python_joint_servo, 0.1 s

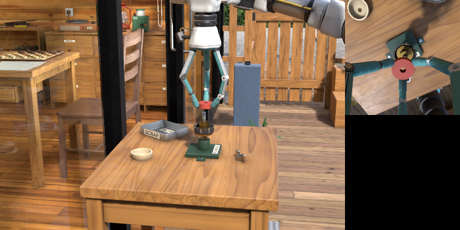R joints 112 27 -93 101 -76 91 38, 468 4 965, 0 1 -100, -81 -59 0, 35, tips 0 -23 199, 22 13 200, -21 13 199. Torso joints 261. Camera 224 1270 1296, 25 -93 -27, -97 -25 -2
arm.servo_j([1.958, 0.464, -1.622, 1.762, -1.323, 1.591, 0.669])
arm.gripper.move(0.035)
arm.move_thumb(0.000, -0.023, 0.199)
arm.move_index(0.022, 0.013, 0.200)
arm.move_middle(-0.021, 0.013, 0.199)
torso.move(0.261)

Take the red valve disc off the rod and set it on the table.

arm.servo_j([1.968, 0.354, -1.610, 1.759, -1.303, 1.579, 0.774])
arm.gripper.move(0.021)
arm.move_thumb(0.000, -0.014, 0.197)
arm.move_index(0.010, 0.006, 0.196)
arm.move_middle(-0.011, 0.006, 0.196)
